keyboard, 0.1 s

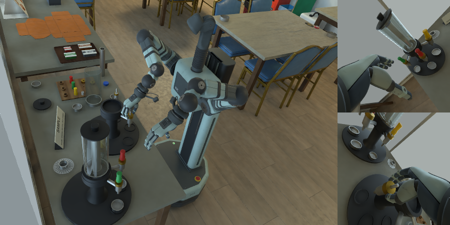R -46 978 1041, 0 100 -1, -82 0 -58, 28, tips 5 19 104, 22 59 105, 6 61 105, -8 35 48. L 81 800 723, 0 100 1, 85 0 53, 81, tips 13 10 103, 18 -89 104, 3 -89 105, -11 -90 102. Base. Camera 1939, 10 66 74, 99 -16 0

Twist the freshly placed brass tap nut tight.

R> z4 thumb 0 -2 0 index 1 3 0 middle 0 2 0
